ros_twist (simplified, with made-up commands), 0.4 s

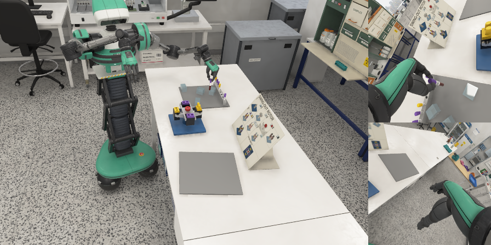R 556 -43 454, 0 0 -100, 100 0 0, 96, tips 15 -12 123, 21 106 124, 4 106 125, -13 107 122, -28 104 102. L 403 580 217, 0 1 -100, -92 -40 0, 3, tips 15 -33 124, 16 -58 125, 6 -45 63, -10 -41 56, -22 -42 51. Base. Camera 1930 -483 1245, -69 39 -61, 46 89 5

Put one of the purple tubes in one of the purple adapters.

right_twist: {linear: {x: 0.000, y: 0.000, z: 0.000}, angular: {x: 0.00, y: 0.00, z: 0.00}}
right_gripper: {position: 0.096}
right_thumb: {thumb_x: 0.000, thumb_y: 0.000, thumb_z: 0.000}
right_index: {index_x: 0.000, index_y: 0.000, index_z: 0.000}
right_middle: {middle_x: 0.000, middle_y: 0.000, middle_z: 0.000}
right_ring: {ring_x: 0.000, ring_y: 0.000, ring_z: 0.000}
right_little: {little_x: 0.000, little_y: 0.000, little_z: 0.000}
left_twist: {linear: {x: 0.077, y: -0.203, z: 0.027}, angular: {x: 0.01, y: -0.01, z: -0.13}}
left_gripper: {position: 0.000}
left_thumb: {thumb_x: 0.000, thumb_y: 0.000, thumb_z: 0.000}
left_index: {index_x: 0.000, index_y: 0.000, index_z: 0.000}
left_middle: {middle_x: 0.000, middle_y: 0.000, middle_z: 0.000}
left_ring: {ring_x: 0.001, ring_y: -0.004, ring_z: -0.002}
left_little: {little_x: 0.000, little_y: 0.000, little_z: 0.000}
cmd_vel: {linear: {x: 0.000, y: 0.000}, angular: {z: 0.000}}
